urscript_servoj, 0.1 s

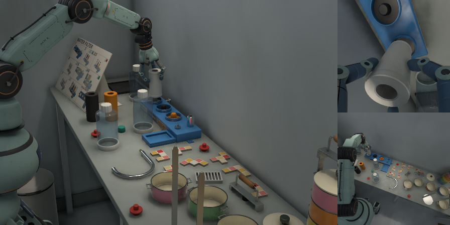R joints -22 46 63 -9 50 -98, 648 243 166, 26 3 -96, -54 83 -12, 51, tips 0 -35 146, 27 17 145, -31 16 146. Torso joints 287. Base. Camera -80 -1473 777, 39 83 -39, 91 -42 1
servoj([-0.3820, 0.8008, 1.0947, -0.1548, 0.8767, -1.7019])
rq_move(163)
set_thumb([0.000, -0.035, 0.146])
set_index([0.027, 0.017, 0.145])
set_middle([-0.031, 0.016, 0.146])
set_torso([0.287])
set_base([0.000, 0.000, 0.0000])

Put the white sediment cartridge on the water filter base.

servoj([-0.3885, 0.8533, 1.0302, -0.1539, 0.9258, -1.7004])
rq_move(189)
set_thumb([0.000, -0.018, 0.141])
set_index([0.008, 0.005, 0.137])
set_middle([-0.010, 0.004, 0.138])
set_base([0.000, 0.000, -0.0004])
